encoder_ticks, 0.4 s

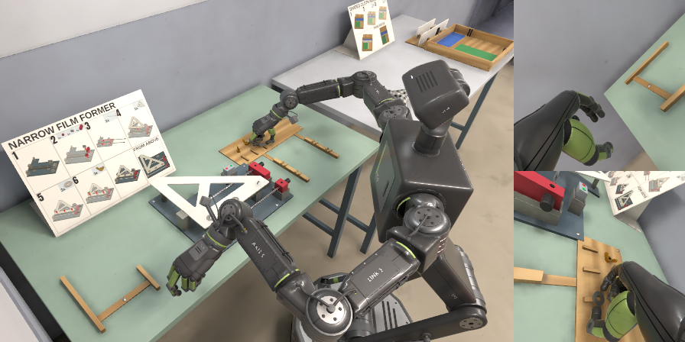R joints 60 79 -73 95 93 -41 -15, 479 -411 8, 0 0 -100, 90 44 0, 16, tips 17 25 106, 17 68 108, 6 44 74, -10 40 66, -21 39 60. L joints 78 48 -71 95 35 -99 80, 585 338 138, 9 16 -98, -71 -68 -18, 43, tips 15 -18 124, 24 -75 126, 6 -76 125, -10 -40 66, -21 -39 59. Torso joints 365. Base. Camera 389 834 980, 6 -74 -67, -99 -13 5
2727,2952,1218,3131,3102,1577,1872,16,17,25,106,17,68,108,6,44,74,-10,40,66,-21,39,60,2938,2589,1234,3133,2442,921,2962,43,15,-18,124,24,-75,126,6,-76,125,-10,-40,66,-21,-39,59,365,0,0,2048

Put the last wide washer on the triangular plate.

2727,2952,1218,3131,3102,1577,1872,8,17,30,106,17,62,108,6,44,74,-10,40,66,-21,39,60,2938,2589,1234,3133,2442,921,2962,43,14,-18,124,24,-75,126,6,-76,125,-10,-40,66,-21,-39,59,365,0,0,2048
